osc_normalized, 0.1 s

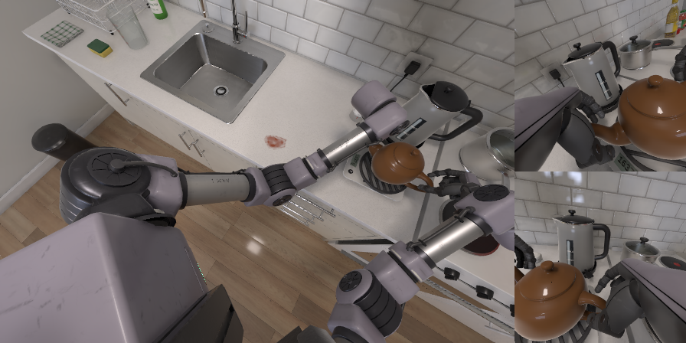R 726 -70 1039, -5 47 -88, 99 11 0, 22, tips 15 21 124, 23 71 125, 5 43 71, -11 39 64, -27 39 56. L 706 128 1034, 3 -26 -96, -99 -10 0, 48, tips 15 -16 124, 23 -80 125, 5 -78 125, -13 -75 122, -34 -76 110. Base. Camera 189 48 1576, 19 31 -93, 86 -51 0

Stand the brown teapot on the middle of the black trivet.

[0.002, -0.012, 0.098, 0.000, 0.000, 0.000, 0.24, 0.001, -0.023, 0.006, 0.001, 0.023, 0.001, 0.000, -0.002, 0.007, 0.000, 0.000, 0.000, 0.000, 0.000, 0.000, -0.003, 0.013, 0.098, 0.000, 0.000, 0.000, -0.41, 0.000, 0.022, -0.001, 0.002, -0.025, 0.000, 0.000, -0.019, 0.000, -0.002, -0.024, 0.000, 0.000, 0.000, 0.000, 0.000, 0.000, 0.000]
